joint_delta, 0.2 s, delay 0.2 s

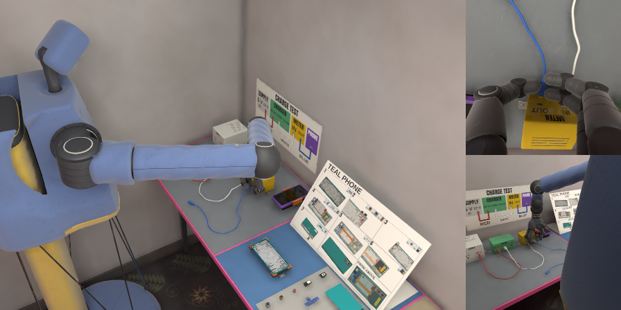R joints 88 21 -109 91 -67 0 56, 765 -20 33, -4 7 -100, -24 97 8, 4, tips 0 -16 159, 15 10 159, -15 12 160. Torso joints 749. Camera 68 -1416 1447, 31 72 -62, 92 -40 0

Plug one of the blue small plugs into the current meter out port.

R500495500486500503492496t500514491i500490494m500487493
